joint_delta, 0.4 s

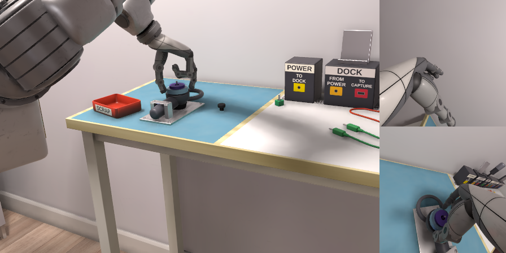R joints 118 22 -103 95 -97 76 -59, 545 80 865, -1 1 -100, 92 -40 -1, 39, tips 12 12 134, 16 89 135, 7 47 80, -11 43 71. L joints -11 44 73 126 -100 70 -89, 386 531 1107, 84 -54 4, -54 -83 17, 104, tips 9 10 133, 25 -112 135, 6 -113 135, -11 -113 131. Torso joints 566. Base. Camera -121 -846 1185, 56 75 -36, 78 -62 -7

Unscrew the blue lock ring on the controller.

R478400473287712699766499t500500500i500500500m500500500r500500500 L500499500501500500499500 B500500500
